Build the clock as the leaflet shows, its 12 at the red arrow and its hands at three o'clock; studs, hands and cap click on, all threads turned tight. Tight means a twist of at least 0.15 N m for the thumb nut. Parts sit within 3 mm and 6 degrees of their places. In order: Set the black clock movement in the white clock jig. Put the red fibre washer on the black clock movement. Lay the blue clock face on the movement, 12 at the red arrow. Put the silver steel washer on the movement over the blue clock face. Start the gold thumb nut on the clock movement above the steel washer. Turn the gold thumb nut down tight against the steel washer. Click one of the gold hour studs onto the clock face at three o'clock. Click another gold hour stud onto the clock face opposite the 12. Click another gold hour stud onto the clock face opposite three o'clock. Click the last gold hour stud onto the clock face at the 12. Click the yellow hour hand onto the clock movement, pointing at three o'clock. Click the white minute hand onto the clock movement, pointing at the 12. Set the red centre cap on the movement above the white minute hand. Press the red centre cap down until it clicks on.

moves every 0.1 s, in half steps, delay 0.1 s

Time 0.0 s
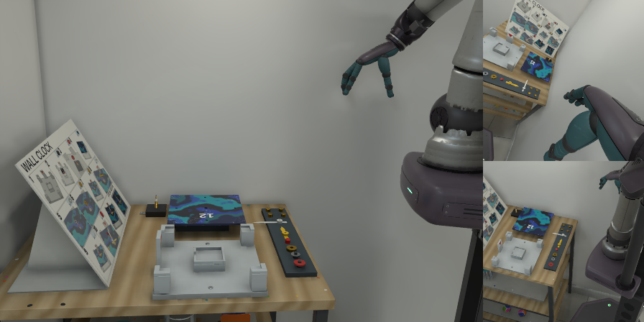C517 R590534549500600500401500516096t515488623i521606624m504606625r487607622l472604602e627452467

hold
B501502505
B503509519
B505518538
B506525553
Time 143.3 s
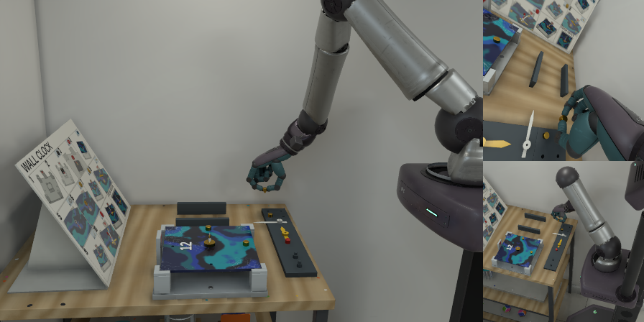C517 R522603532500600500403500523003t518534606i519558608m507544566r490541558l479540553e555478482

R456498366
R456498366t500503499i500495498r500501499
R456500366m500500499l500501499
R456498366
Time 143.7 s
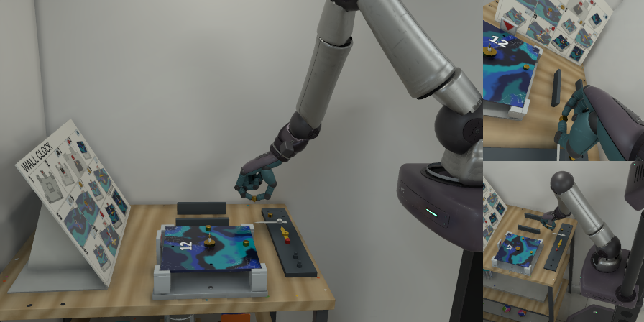C517 R514602510500600500403500523003t518534606i518558608m507544566r490542559l479541553e556474467

R457500364
R457500364
R454500365
R454498367
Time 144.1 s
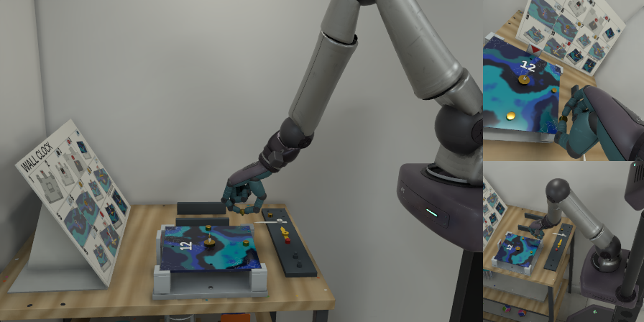C517 R507602488500600500403500523003t518534606i518558608m507544565r490542558l478541552e557472452

R454498367
R456502366
R458508368
R460524378
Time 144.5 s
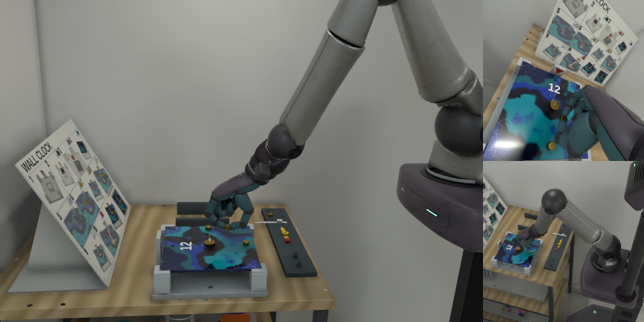C517 R499602466500600500403500523003t518534606i518558608m507544565r490542558l478541552e560474437

R465540397
R478540432
R489530466
hold
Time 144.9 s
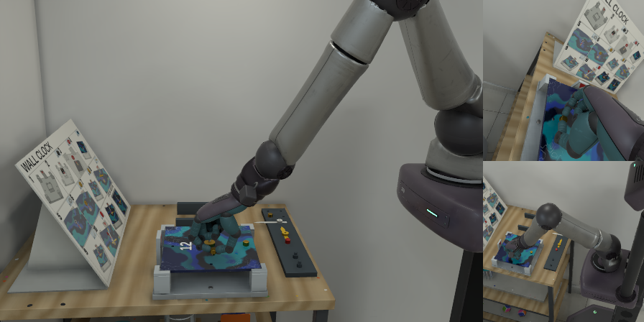C517 R493607448500600500403500523003t518534606i518558608m507544565r490542558l478541552e560480423

hold
hold
hold
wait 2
R501500504
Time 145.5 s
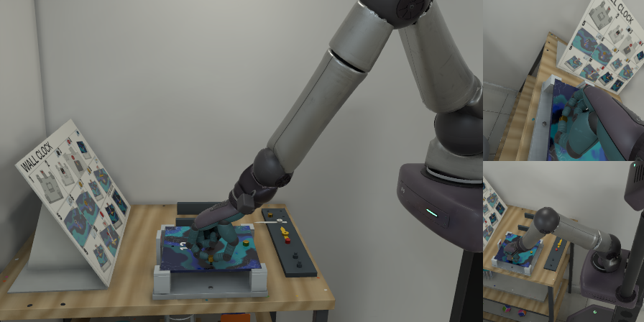C517 R492609447500600500403500523003t518534606i518558608m507544565r490542558l478541552e560482421

hold
hold
hold
R501500504t500504499i501494497m500500499r500500499
R501502504t500504498l500500499e500508490
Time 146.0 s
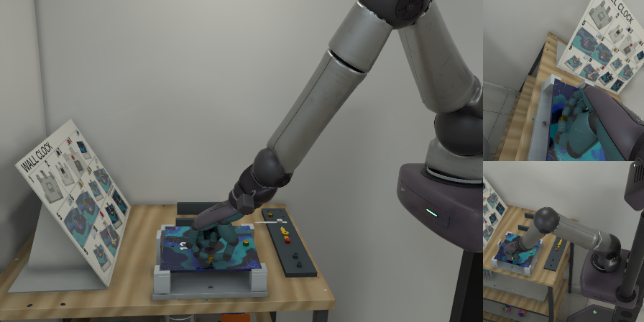C517 R492609447500600500403500523003t518534606i518558608m507544565r490542558l478541552e560483421

R501506504r500501498e498510490
R501508504i501494496m500501499e498512490
R502508502t500503499i501495497r499500500e495510493
R502508502m500500501e495510495
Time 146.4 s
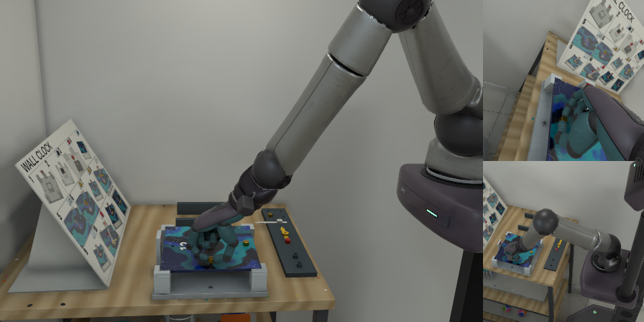C517 R492611448500600500403500523003t518533606i518558608m507545563r490543556l478541551e559484420

R502506502l501500501e495506495
Rr500500501e496506497
hold
hold
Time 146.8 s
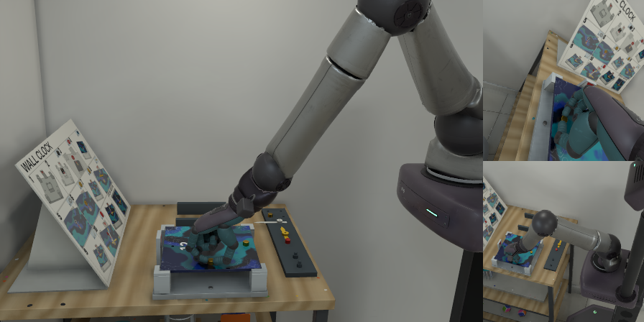C517 R492612448500600500403500523003t518533607i518557608m507545564r490542557l478541552e559485419

hold
R502504502t500504498m500500501
R502510502t501507497i502492496
R502514500t501510495i502490494m500500499
R502520500t501512494i502488493r500500499l500500499
R502524500t501514494i502486492
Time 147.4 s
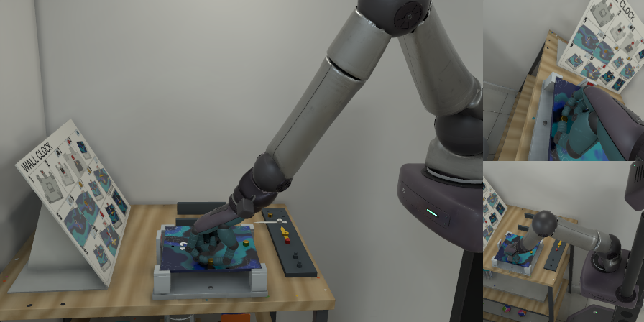C517 R492612448500600500403500523003t518533606i519558608m507545565r490542558l479541552e558486419

R502528502t501516492i503485492m500500499
Rt502517491i504483491r500501499
Rt502519490i503482490
Rt502519490
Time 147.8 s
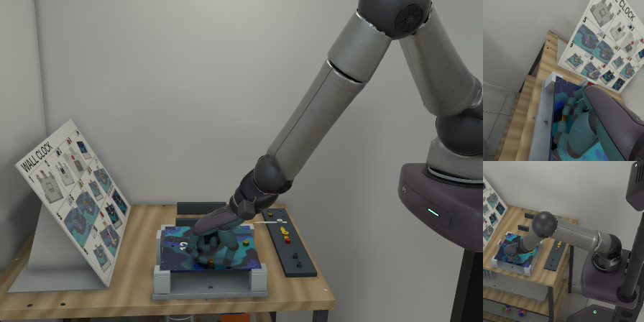C517 R492612448499600500403499523003t518533606i519558607m507545563r490542557l478541551e558487418

R502526502
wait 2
R502516502t502516492i503484492
R502508502t502514494i503486494
R502498502t501512495i502488495
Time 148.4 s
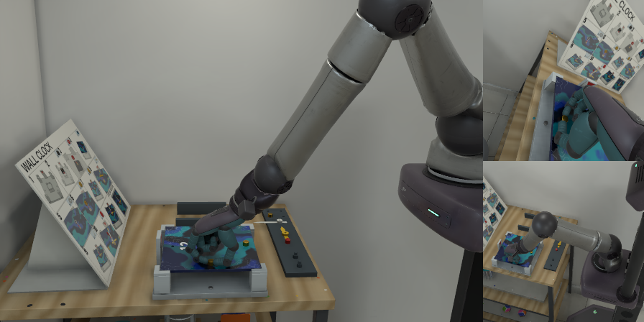C517 R492612448499600500403499523003t518533606i519558607m507545563r490543556l478541551e558487418

R502490502t501511495i502489495
R502490502t501510495i502490495
Rt501508496i502492496m500501499
Rt500506497i501494497
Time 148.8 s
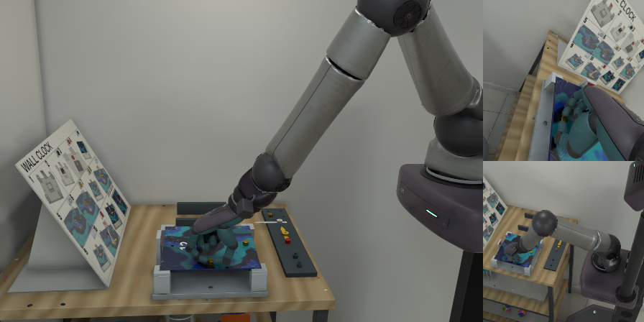C517 R492612448500600500403500523003t518533607i518557608m507545563r490543556l478541551e559485419

Rt500503498i501496498
Rm500499501r500499501
Rm500499502l500500501
R502500502t500502499i500498499m500500501
R502504500t499500500i499500500m500501499r500501499l500500499
R502506500t500498500i500502500r500501499l500500499
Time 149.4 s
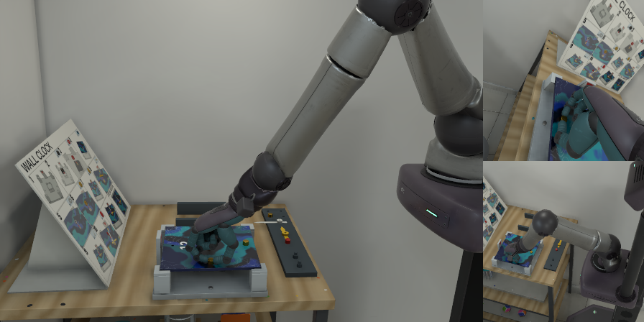C517 R492611448500600500403500523003t518533606i519558608m507545564r490542557l478541552e559485419

Rt500495500i500504500
R502494502t500493500i499508499m500499503r500499502l500500501
R502480502t500495500i499508499m500498507r500498504l501497503
R510464524t500499500i499505499m500498507r500499503l501498505
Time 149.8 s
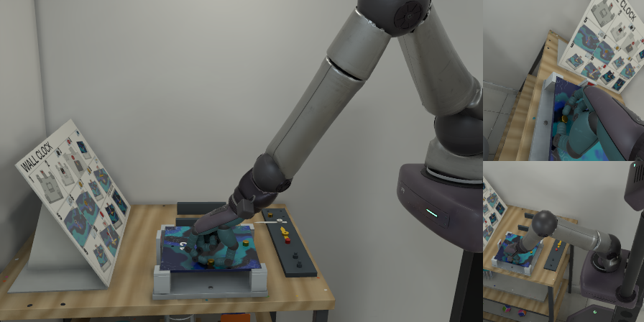C517 R492612447500600500403500523010t518529607i518562608m507545563r490543557l478541551e559485419

R526450565i500501500m499499507r500498507l501499503
R542452606t500502500i500499500m499500505l501500502
R554468636l500500502
R562484647i500499500m500500502r500500502
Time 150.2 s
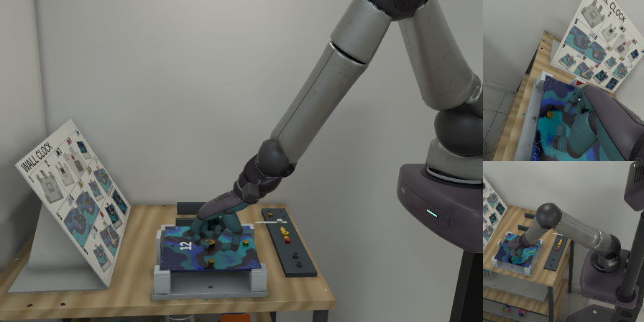C517 R495605455500600500403500523012t518528607i517567608m506543572r490540564l479539555e560478427

R563494652l500500502
R565498654e478490604
R565500654l501500502e477498606
R565500654
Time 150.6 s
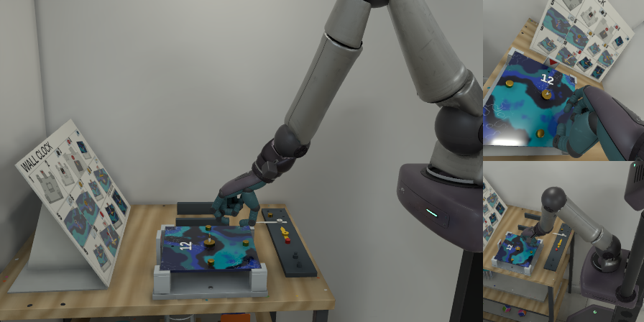C517 R505603479500600500403500523011t518529607i518566608m506543574r490540566l478539558e558474444

R565500654
R565500656l500500501
R565498656e491516608
R565506652
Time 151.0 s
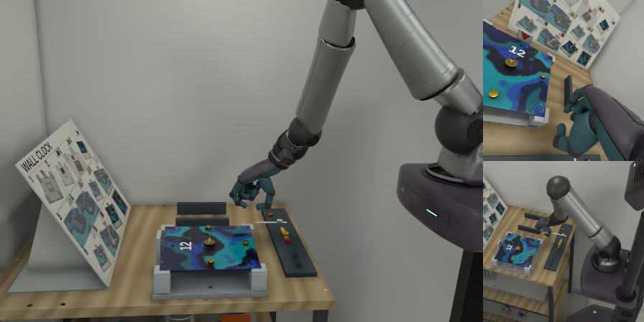C517 R515603505500600500403500523011t518529606i518566608m506543574r490540566l479539559e555474463

R564520646
R555544626
R542572596
R527576559
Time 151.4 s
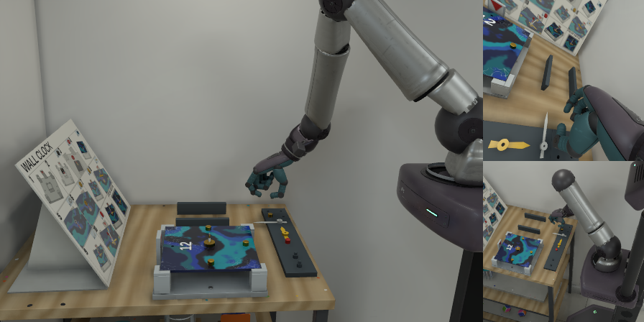C517 R524606528500600500403500523011t518529606i518566608m506543574r490540566l479539560e552480480

R514558528
R507530509
hold
R502504498
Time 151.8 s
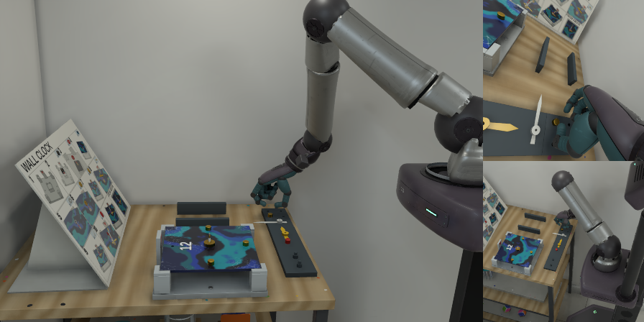C517 R528616536500600500403500523011t518529606i518566608m506543574r490540566l479539560e548490489

hold
hold
hold
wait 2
R502498498
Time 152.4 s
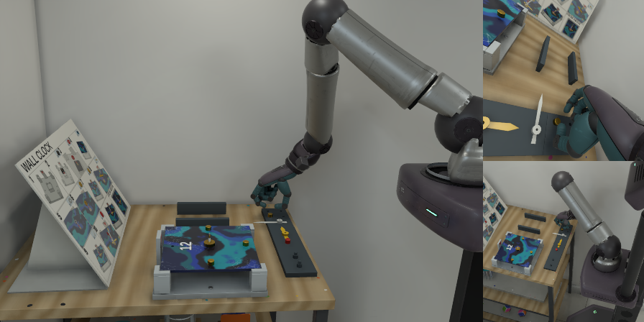C517 R528617536500600500403500523011t518529606i518566608m506543574r490540566l479539560e547490489

hold
R503498496
hold
R500498498
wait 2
R502510500
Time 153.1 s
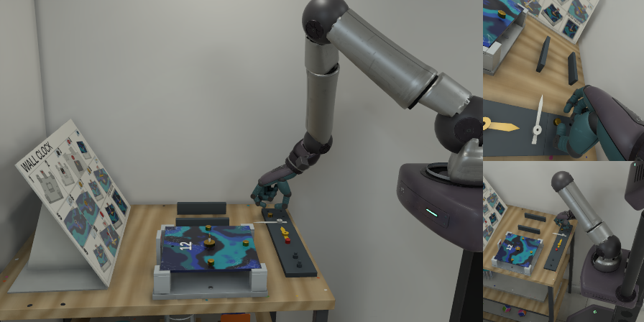C517 R528617536500600500403500523011t518529606i518566608m506543574r490540566l479539560e547490489

R502522500
R502530500
R502528500
R502522498
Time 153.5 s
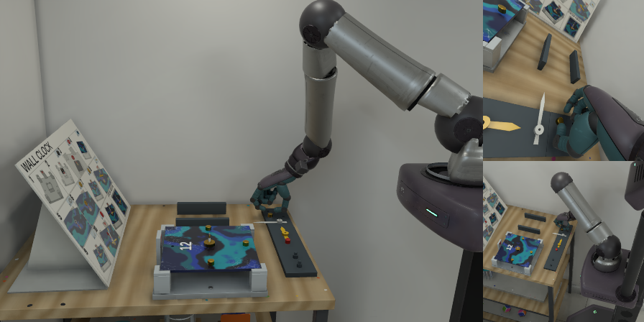C517 R527620536500600500403500523011t518529606i518566608m506543574r490540566l479539560e546493489

R502514500
hold
hold
hold
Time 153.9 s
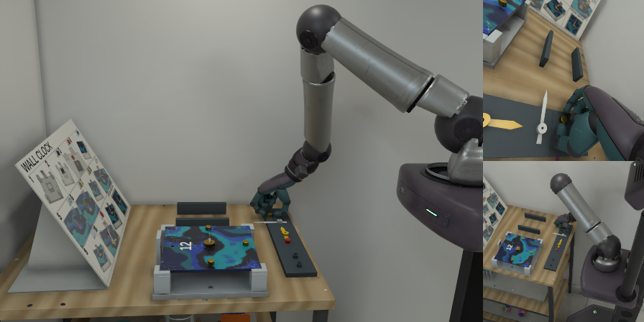C517 R528623536500600500403500523011t518529606i518566608m506543574r490540566l479539560e545495491

hold
Rt500505500i500495500
hold
Ri501495500
Ri501495500
Rt500496500i501495500
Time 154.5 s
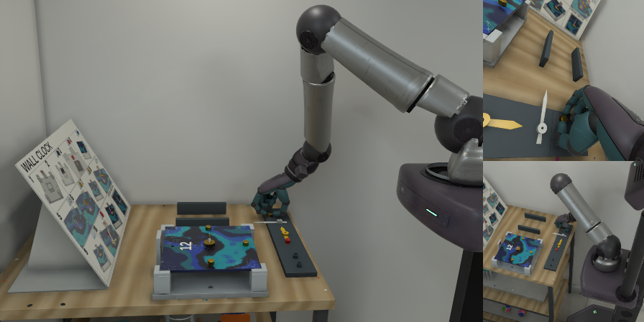C517 R528623536500600500403500523005t518533607i518562608m506543574r490540566l479539560e545495491

Ri500495500
Rt500500499i500499499
Rt500504498i500498498m500500498r500500498l500500498
R502496498t501506498i501497498m500500497r500500497l501500497
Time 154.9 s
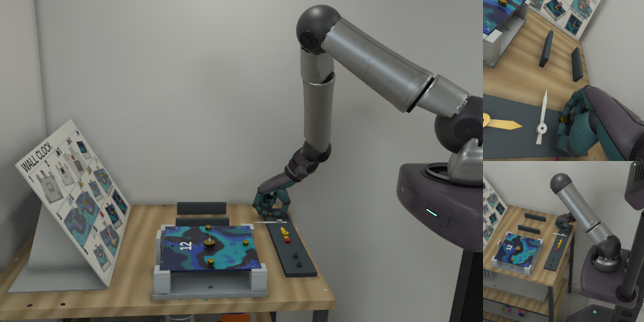C517 R527623536500600500403500523005t517530606i518557608m506543574r490540566l479539560e545495491

R502490498t500502499i500499499m500500497
R502476498t500502500i500497499m500500497r500500497l501500497
R502462498m500500497r500500497
R497436491500504500500i501496498m500500497l500500498
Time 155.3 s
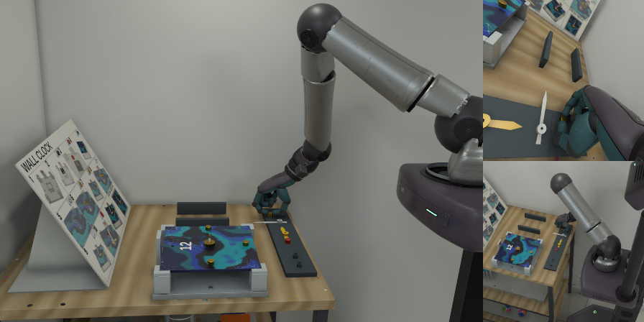C517 R527622536500600500403500523003t518533606i518558608m506543570r490540563l479539557e545494490

R485404479500508500500t500503499i501495498m500500497r500501498l500501498e540418441
R465396454500518500500e546406414
R439414422500528500500m500501498r500501498
R421446397500538500500m500501498l500501499
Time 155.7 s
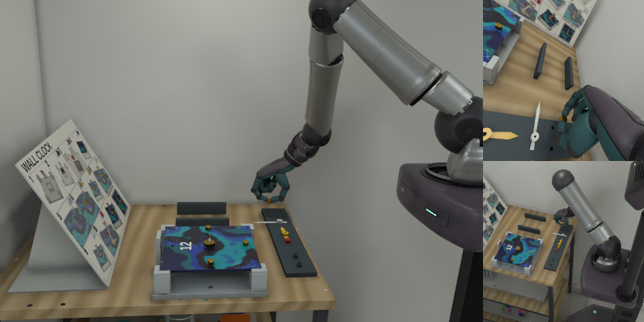C517 R525609533500600500404500527002t518533606i519557608m506543567r491541560l479540554e551483483

R409472383500544500500t500504498i501495497r499501498l500501498
R406488378500548500500m500501498
R404496376500548500500t500505498i501494497r499501498
R404498376500548500500i501493496l500501499
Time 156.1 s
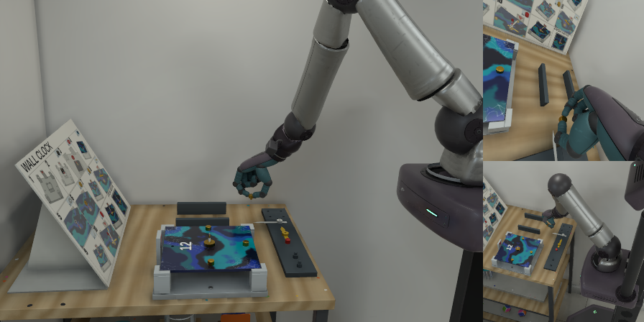C517 R511602516500600500413500548003t518533606i519558608m506544565r490541558l479541552e554475463

R404500374500548500500t500506497m500500499r500501499
R404500376500548500500r500501499
R404500376500548500500
R404500376500548500500e497556392
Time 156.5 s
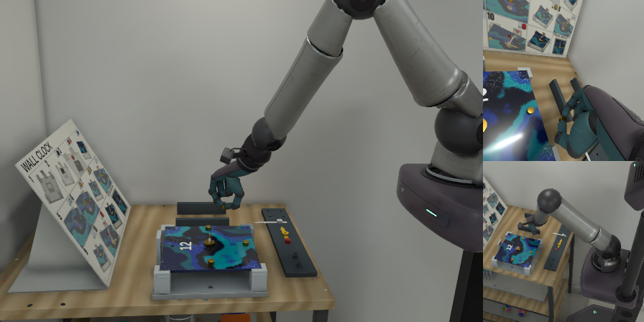C517 R495602496500600500429500570003t518534606i518558608m506545563r490542556l478542551e553480440

R404502376500548500500e492562408
R409512383502546500500e483574427
R416534392502542500500e473588441
R436544417500532500500e470582459
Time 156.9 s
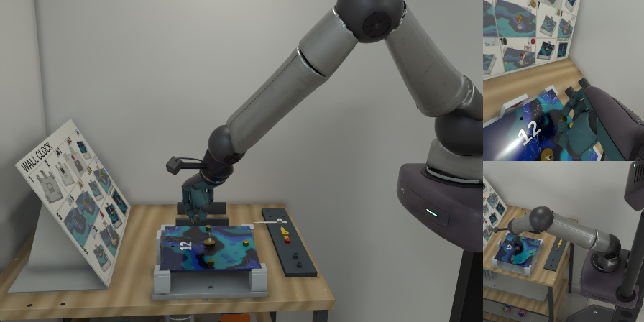C517 R479603476500600500450500587003t518534606i518558608m506545563r490543556l478542551e552489424

R463536452e477558476
R487520482e487530490
R498508498e494512499
Rt500503498i501495497
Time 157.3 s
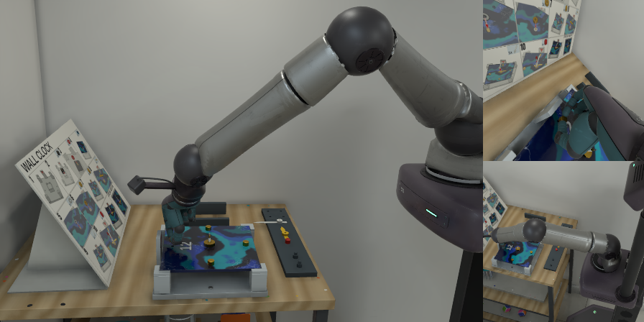C517 R471609465500600501463500593003t518534606i518558608m506545563r490543556l478542551e548500419

Rt500502499i501496498m500500501r500500501l500499500
Rm500499502r500500502l501499501
Rm500499503l501499502
Rr500499502
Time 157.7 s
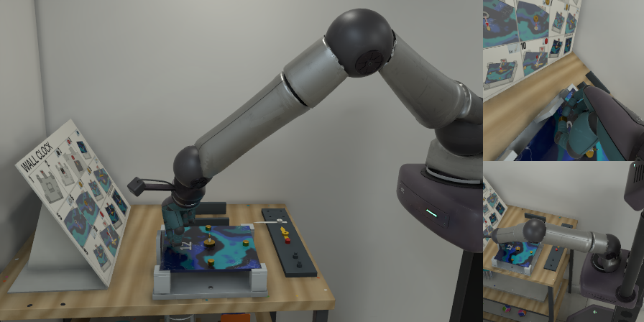C517 R471609465500600500463500593003t518534606i519558608m506545564r490542557l478541551e548500419

hold
R501498504
Ri501495497
hold
hold
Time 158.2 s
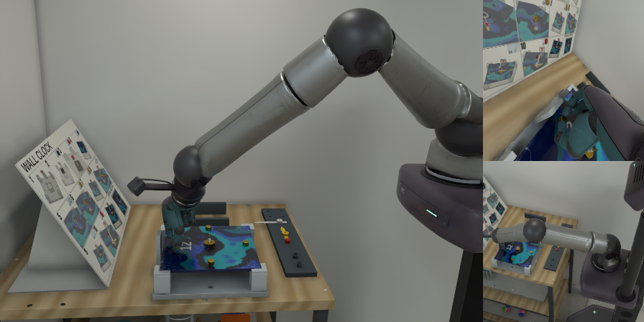C517 R471609465500600500463500593002t518533606i519558608m506544566r490542559l479541553e548500419

R501500504t500503499m500500499r500501499
R501502504t500504498i501494496m500501498r500501498l500500499
R501506504
R502508502m500501498r500501498l500501498
R502510502
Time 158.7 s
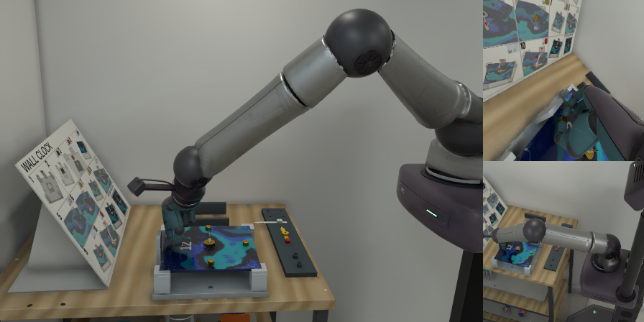C517 R470610465500600500463500593003t518533606i519558608m506545564r490542558l478541552e548500419

R502510502
hold
hold
hold
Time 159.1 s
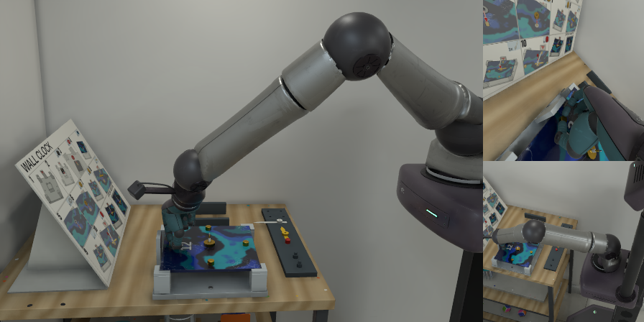C517 R470611465500600500463500593003t518533606i519558608m506545563r490543556l478542551e547502419

R502504502t500506497i501492495
R502508502t501511495i502488493l500499501
R502514502t501515492i503485490
R504520503t502517491i504483489
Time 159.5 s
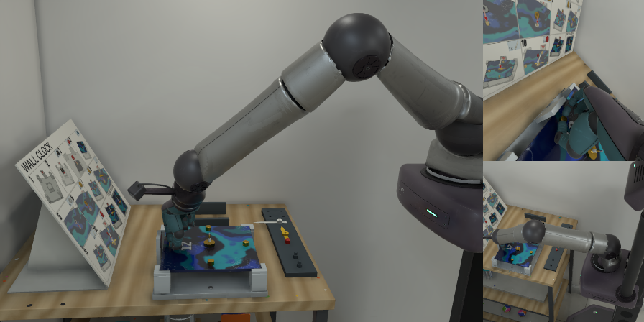C517 R470611465500600500463500593003t517533606i518558608m506545563r490543556l478542551e547502419

R504524503t502518490i504481488l500501499
R502530502
Rt502519490i504482489
R502528502
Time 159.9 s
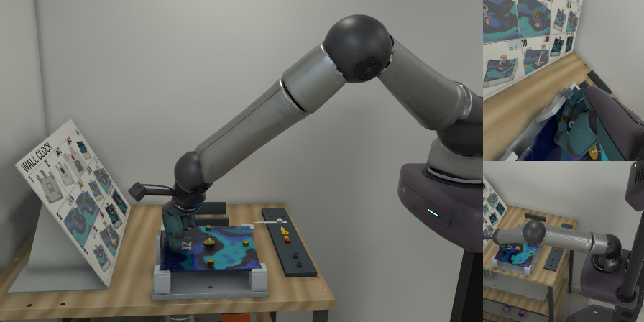C517 R470612465499600500463499593003t518533606i519558607m506545563r490543556l478542551e547503419

R502528502500502498500
hold
hold
hold
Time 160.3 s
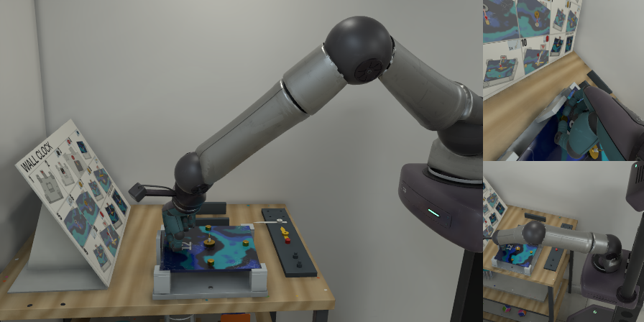C517 R470612465499600501463499593003t517534605i518558607m506545563r490543556l478542551e547503419

R502518502t502516493i503484492m500500499
R502508502t502514494i503486493r500500499
R502498502t501512495i502488495
R502490502t501511495i502489495
R504490503t501510495i502490495
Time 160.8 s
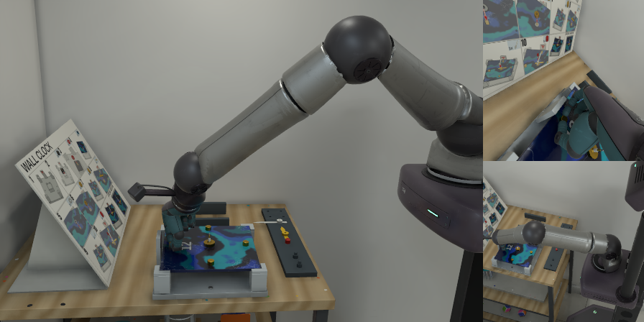C517 R470612465500600501463499593003t517533606i518558607m506545562r490543556l478542551e547503419

R504490503t501510495
Rt501509495i502491495
hold
Rt501507496i502493496
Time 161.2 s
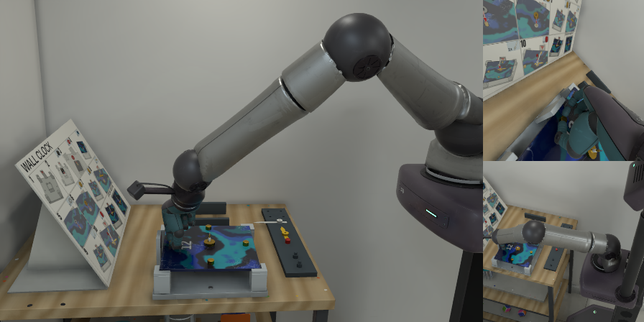C517 R471611465500600501463499593003t518533606i519557608m506545562r490543556l478542551e547502419

Rt500504498i500495497
R502500502t500502499i500497499
R500504502t499500500i499500500
R502506502t500498500i500502500
Rt500495501i500504500
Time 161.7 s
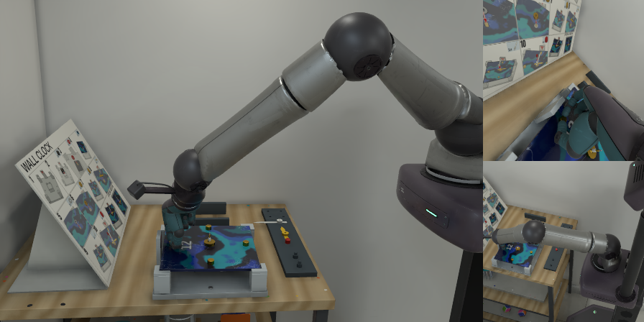C517 R471611465500600501463499593003t518533606i518558609m506545562r490543556l478542551e547502419

R502498502t500492501i500508499m500499503r500499502l500499501
R502482502m500499506r500496503l501497503
R515464510500482500500t500499499i499504499r500498506l501498506
R536452526500448500500t500502499i499501500m500500506r500499504l501499504
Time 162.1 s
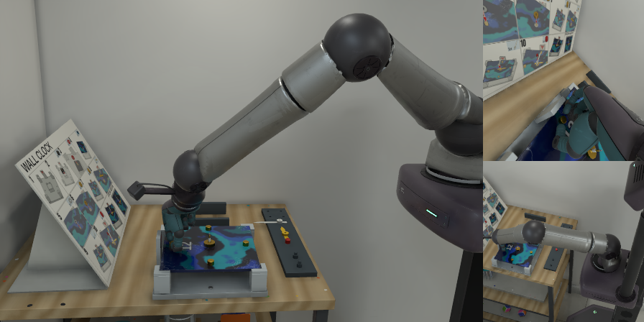C517 R471611465500600501464499593013t518526607i518565608m506544565r490542557l478541552e547502419

R562456542500416500500m500500506r500500503l500500502
R579470551498394500500r500501504l500500502
R587484554498384500500m500500503
R589494552498380500500e511418651
